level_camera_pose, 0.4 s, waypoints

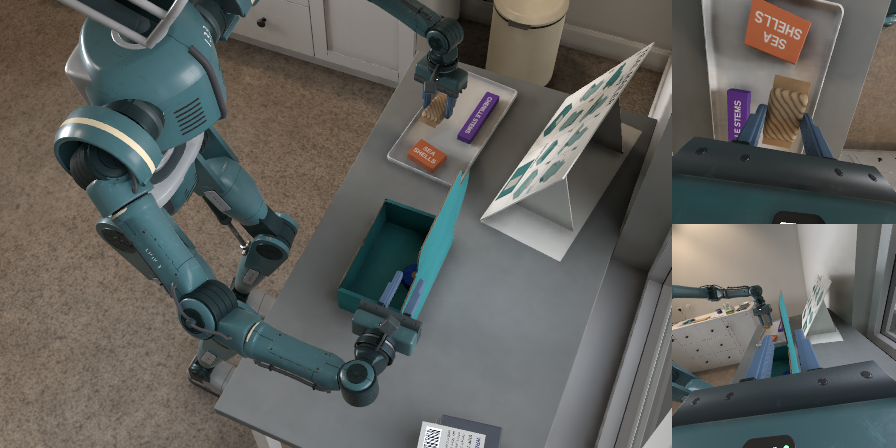R 56 1284 731, 43 4 90, 90 2 -43, 30. L 154 1472 1300, -3 100 -8, -82 2 58, 47. Base. Camera 2322, -5 83 56, 100 5 0
R514821433543504590590502457030 L539868575497600492418502558047 B500500500

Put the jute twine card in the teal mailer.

L532859549500600490400501509045
